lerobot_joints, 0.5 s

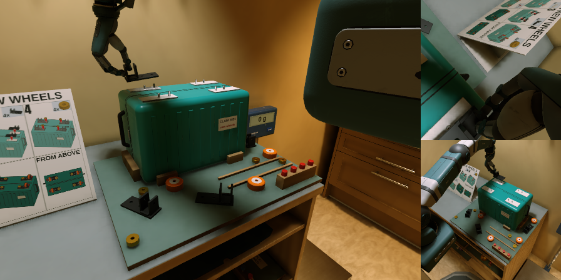R joints -7 72 35 64 -78, 760 61 305, 9 -58 -81, 15 81 -57, 7, tips 16 36 125, 21 59 125, 4 57 125. Torso joints 853. Base. Camera 57 334 399, 69 -60 -41, -65 -76 1
{"j1.pos": -7.5, "j2.pos": 71.8, "j3.pos": 34.9, "j4.pos": 63.8, "j5.pos": -78.3, "grip.pos": 7, "thumb_x.pos": 15.9, "thumb_y.pos": 35.9, "thumb_z.pos": 124.6, "index_x.pos": 21.1, "index_y.pos": 59.0, "index_z.pos": 125.0, "middle_x.pos": 4.2, "middle_y.pos": 56.8, "middle_z.pos": 125.2, "t1.pos": 852.6, "forward.pos": 0.0, "left.pos": 0.0, "turn_left.pos": 0.0}

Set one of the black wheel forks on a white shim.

{"j1.pos": -7.9, "j2.pos": 73.3, "j3.pos": 34.3, "j4.pos": 66.4, "j5.pos": -82.3, "grip.pos": 7, "thumb_x.pos": 14.8, "thumb_y.pos": 35.9, "thumb_z.pos": 124.6, "index_x.pos": 21.1, "index_y.pos": 58.0, "index_z.pos": 125.2, "middle_x.pos": 4.2, "middle_y.pos": 56.5, "middle_z.pos": 125.1, "t1.pos": 852.6, "forward.pos": 0.0, "left.pos": 0.0, "turn_left.pos": 0.0}
